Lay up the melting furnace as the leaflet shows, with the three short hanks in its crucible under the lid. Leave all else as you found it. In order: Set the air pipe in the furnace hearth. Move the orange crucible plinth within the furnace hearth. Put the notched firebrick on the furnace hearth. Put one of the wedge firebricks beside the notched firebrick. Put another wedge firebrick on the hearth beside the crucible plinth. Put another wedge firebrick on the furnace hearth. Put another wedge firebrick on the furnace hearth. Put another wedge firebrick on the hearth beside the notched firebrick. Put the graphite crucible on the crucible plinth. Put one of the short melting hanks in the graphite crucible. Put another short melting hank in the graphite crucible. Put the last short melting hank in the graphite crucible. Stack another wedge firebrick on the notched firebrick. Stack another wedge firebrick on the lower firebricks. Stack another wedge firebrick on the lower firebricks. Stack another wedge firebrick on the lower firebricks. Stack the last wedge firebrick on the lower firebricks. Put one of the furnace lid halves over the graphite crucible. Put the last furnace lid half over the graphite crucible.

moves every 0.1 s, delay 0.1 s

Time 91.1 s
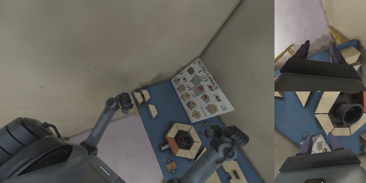C566 R609681258500600508400500492055e544649195 L480705303500600500527500596070e434652231

R520500506496456498500
R520500507499454499500
R520500508500452500500
R520500509500451500500
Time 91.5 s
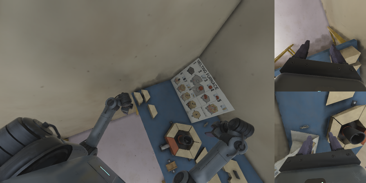C566 R619681261500600500435500424055e555644204 L480705303500600500527500596070e434652231

R520500509500450500500
R520500508500449500500
R519501508501450500500
R519503508501451500500
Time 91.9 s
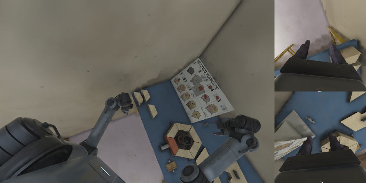C566 R628682265500600499507499400055e564638210 L480705303500600500527500596070e434652231

R516511507500458500500
R512523505500470500500
R506535502501482500500
R502543501501492500500
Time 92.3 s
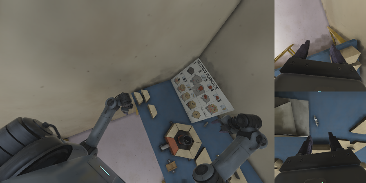C566 R634689268500600499559499420055e575632208 L480705303500600500527500596070e434652231

R500545500
R500539500
R500528500
R500515500
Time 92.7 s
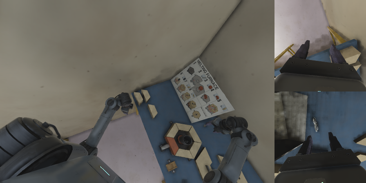C566 R634705268499600499563500422055e580630205 L480705303500600500527500596070e434652231

R501506500
hold
R500501500
hold
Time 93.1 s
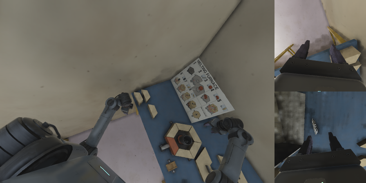C566 R634709268500600500563500422055e580630205 L480705303500600500527500596070e434652231

hold
hold
R500507500
R499516500500501500500
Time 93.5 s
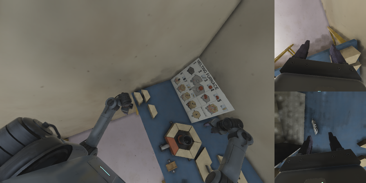C566 R634711268500600500562500422055e581630205 L480705303500600500527500596070e434652231

R499519500
R500518500
R501514500
R501509500
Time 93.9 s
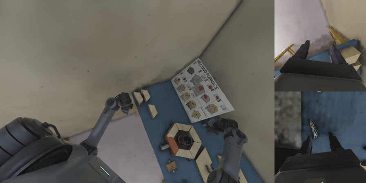C566 R634719268500600500562500421055e582627207 L480705303500600500527500596070e434652231

R500504500
hold
R500500500500500500460
R500501500500500500460
R500501501500500500460
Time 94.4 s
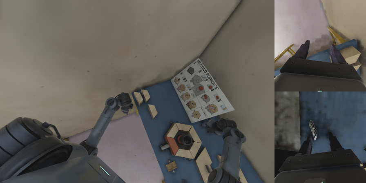C566 R634720268500600500562500421055e582627208 L480705303500600500527500596070e434652231

hold
R500500500500500500464
hold
hold
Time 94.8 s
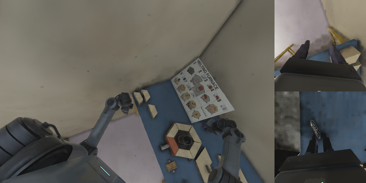C566 R634720268500600500562500421015e582627208 L480705303500600500527500596070e434652231

hold
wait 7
R500500500500500500523
hold
hold
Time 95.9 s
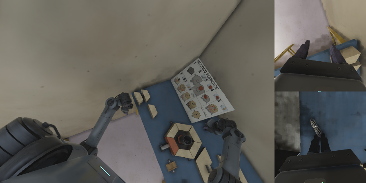C566 R634720268500600500562500421012e582627208 L480705303500600500527500596070e434652231

hold
hold
hold
R500499500
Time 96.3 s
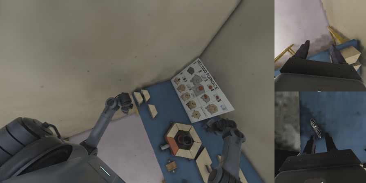C566 R634720268500600500562500421035e582627208 L480705303500600500527500596070e434652231

hold
R501500501
R502500502
R505499504
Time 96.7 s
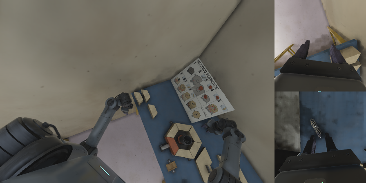C566 R634720268500600500562500421035e583626209 L480705303500600500527500596070e434652231

R507500505
R506500505
R503500502
hold
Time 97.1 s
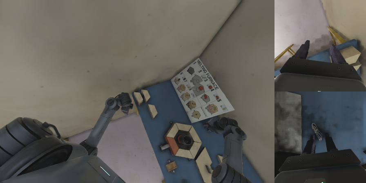C566 R637720270500600500562500421035e585621213 L480705304500600500527500596070e434652231

hold
R500500501500500500472
hold
hold
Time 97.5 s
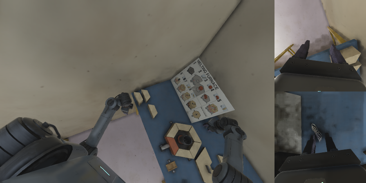C566 R637720270500600500562500421035e585621213 L480705303500600500527500596070e434652231

R500500499
hold
hold
hold
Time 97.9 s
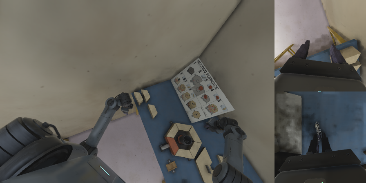C566 R637720270500600500562500421015e585621213 L480705303500600500527500596070e434652231

hold
R500497500
R500492500
R500482500
R500471500e494515485
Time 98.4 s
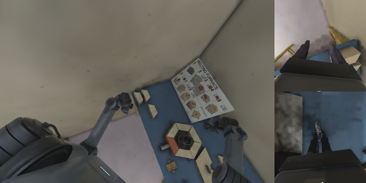C566 R637717270500600500562500421015e584624210 L480705303500600500527500596070e434652231

R500459500
R499452500
R500450501
R500452500500501500500
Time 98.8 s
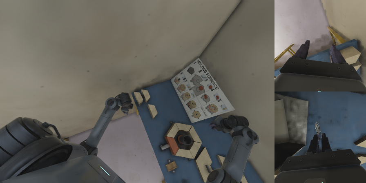C566 R637698270500600500562500421015e580629207 L480705303500600500527500596070e434652231

R497461501500505500500
R491473501499512501500
R481485504499525501500
R473494505499538500500
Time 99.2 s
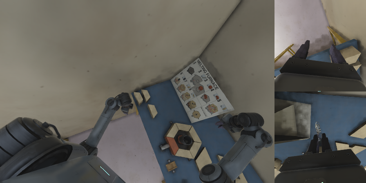C566 R634683270500600500550500413015e572631212 L480705303500600500527500596070e434652231

R465499506499547500500
R462500507500551500500
R461500507500552500500
R461501507500552500500
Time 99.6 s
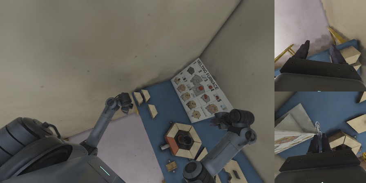C566 R619682273500600500480500402015e557640211 L480705303500600500527500596070e434652231

R461501507501551501500
R462500508502549502500
R461500509504547503500
R461500510508546504500
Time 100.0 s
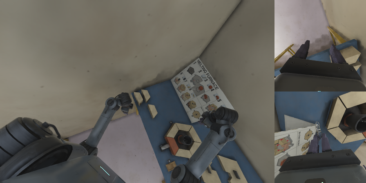C566 R602682276499600502417501444015e546645205 L480705303500600500527500596070e434652231

R462501510513544504500
R462500511517542503500
R464500512521537500500
R466501513524533496500
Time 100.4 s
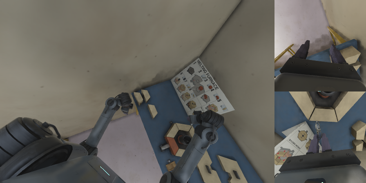C566 R585682281503597525400501508015e532651192 L480705303500600500527500596070e434652231

R467503512526527493500e499508439
R466504512526520491500
R465506512526513489500
R465508511525507488500
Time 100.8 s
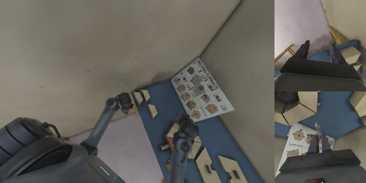C566 R569683287527580554410500544015e538652169 L480705303500600500527500596070e434652231

R464507510525500488500
R462507510525494487500
R462506511525490488500
R462505511524487489500
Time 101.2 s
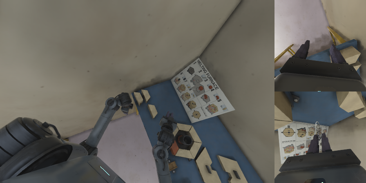C566 R553686291537548579410500543015e535652159 L480705303500600500527500596070e434652231

R465504509522487491500
R471504507518489494500
R482502504511493496500
R492501503506496498500
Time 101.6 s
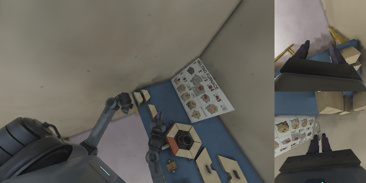C566 R539688295527518595404500527015e536652159 L480705303500600500527500596070e434652231

hold
hold
R500500500
hold
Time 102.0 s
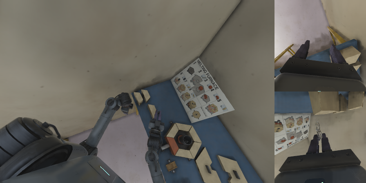C566 R538688295525514596403500525015e536652159 L480705303500600500527500596070e434652231

hold
R500499500 L500499500
R500494500e500493501 L500494500e500493500
R500487500e501486501 L500487500e499486501
R500481500e500481501 L500481500e500481500
R500476500e500480499 L500477500e503479498
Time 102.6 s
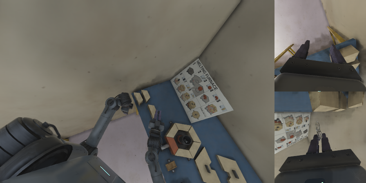C566 R540687294523514596403500524015e540649158 L482704301500600500526500597070e438649228

R500475500e500479499 L500475500e504479498
R501476500e501480499 L500476500e502479499
R500479500e500480500 L500479500e500480500
R500480500e500480500 L500480500e500480500
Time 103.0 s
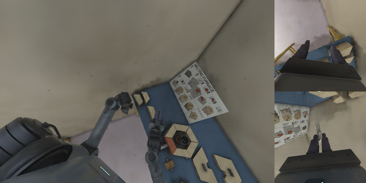C566 R534683297525514596403500525015e532648161 L476701306500600500527500596070e432648232

R500481500e500480501 L500480500e500480500
R500481500e500480501 L500481500e499480500
R500481500e499480501 L500482500e499480501
R500481500e499480501 L500481500e499480501
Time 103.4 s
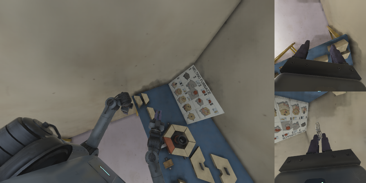C565 R539685297524514596403500525015e538649160 L482703305500600500527500596070e437649232

R500480500e500480501 L500480500e500480500
R500480500e500480501 L500480500e500480500
R500482500e500480501 L500482500e498480501
R500487500e499481502 L500487500e495481503
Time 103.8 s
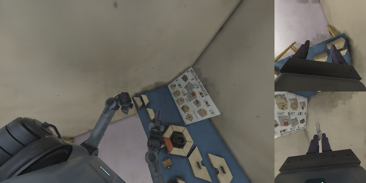C566 R535688296524514596403500524015e535652160 L477705304500600500526500597070e433652230

R500493500e499489502 L500494500e496489502
hold
R500500500
hold
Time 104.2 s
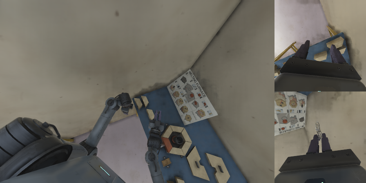C565 R536687301526514595404500527015e532650165 L478704310500600500529500596070e431650238

hold
B500500498
B501501491
B502501478
B504502465
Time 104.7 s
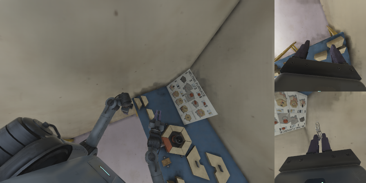C565 R537686300528514595404500528015e530650164 L479704310500600500530500595070e432650240

B505503453
B506503443
B506503435
B507504430
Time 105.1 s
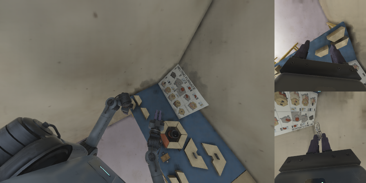C566 R542687295528514595404500529015e534651158 L485705306500600500531500595070e437651237

B507504427
B507504427
B507503429
B506503435
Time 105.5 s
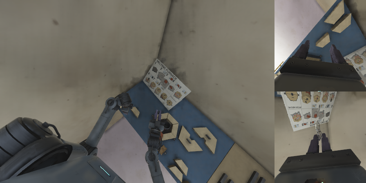C565 R539690293530514594405500531015e528653157 L482707305500600500533500594070e432653237

B506503443
B505503453
B503502464
B502501477
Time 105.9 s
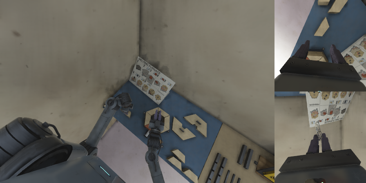C566 R546689294526514595404500527015e541653158 L489707304500600500529500596070e441653233

B501501490
hold
hold
hold
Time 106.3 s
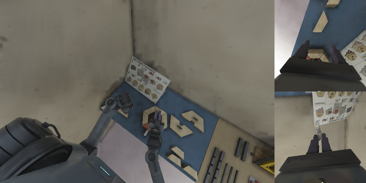C565 R538688297524514596403500524015e537652161 L480706305500600500526500596070e435652232

hold
hold
R500503500 L499503500500501500488
R500507500 L497508501500503500500
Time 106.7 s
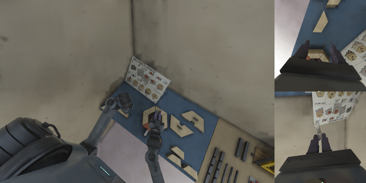C565 R538688297524514596403500524015e537652161 L481706305500600500526500596070e435652232

R500515500 L492519502500506500500
R500523500 L487531502500510500500
R499527500 L481541503500515500500
R499526501 L480547504500517500500
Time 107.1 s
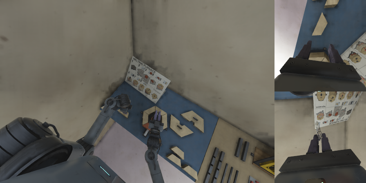C565 R538696297524514596403500524015e535652165 L476717306500600500538500592058e424652239

R499518501 L481544504500515500500
R500509501 L484536504500512499500
R501504500 L490522502500508499500
L496510500
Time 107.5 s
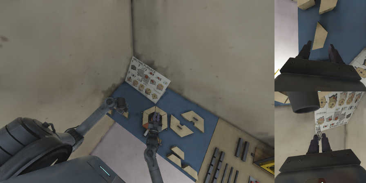C565 R538703298524514596403500524015e534653167 L468734307500600500557500582058e411650250

L500504500500501500500
hold
hold
hold
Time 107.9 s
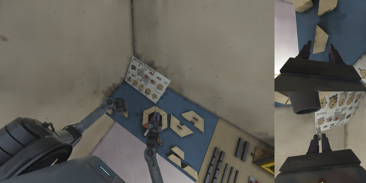C565 R538703298524514596403500524015e534653167 L468736307500600500558500581058e411650251

R500501499
hold
R500500500
hold
R500500500 L500501500
R500502499 L500508500
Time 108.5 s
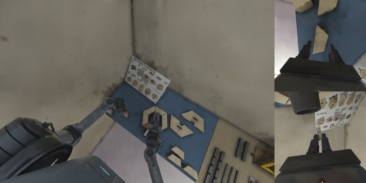C565 R538703297524514596403500524015e534653167 L468736307500600500558500581058e411650251

R500504498501499500500 L500516500500501500500
R499509498 L500519500
R499514498 L500519500
R499517498 L500514500
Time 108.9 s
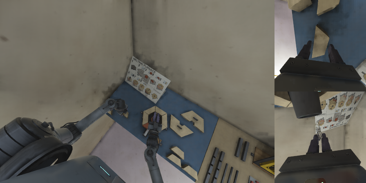C565 R538707297523513596403500523015e533653169 L468744307499600500559501581058e410650256

R500518498 L500509500500500499475
R500517498 L500505499
R499516498
R499513498
